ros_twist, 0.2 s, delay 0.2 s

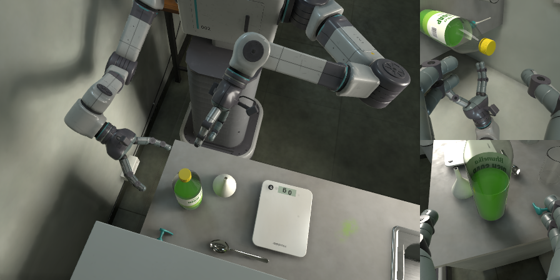R 648 -72 169, 18 83 -53, 98 -21 0, 126, tips 0 -72 146, 12 71 147, -12 71 147. L 586 68 325, 74 -26 -62, 63 -7 78, 75, tips 0 46 145, 12 -45 146, -12 -45 146. Camera 895 168 1007, -41 -11 -91, -28 96 1

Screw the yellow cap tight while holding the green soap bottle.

finished: true
